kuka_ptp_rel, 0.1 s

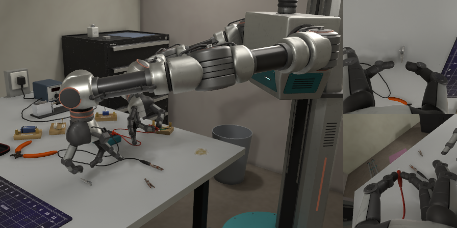R joints 68 16 -77 86 125 -48 47, 531 153 859, -31 88 -35, 93 19 -32, 3, tips 0 -13 144, 23 78 145, 0 8 145, -23 78 145. L joints 87 24 -105 33 -76 80 45, 735 304 799, -2 -2 -100, 80 60 -2, 22, tips 0 21 129, 23 -98 133, 0 -19 131, -23 -103 129. Torso joints 595. Base. Camera 663 1194 1249, -17 -93 -31, -99 17 2

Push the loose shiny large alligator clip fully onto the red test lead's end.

R: GRIP(0.0)
L: PTP_REL {A1 -0.59, A2 -0.68, A3 0.06, A4 -1.41, A5 0.12, A6 -0.23, A7 -0.41}
L: GRIP(22.1)
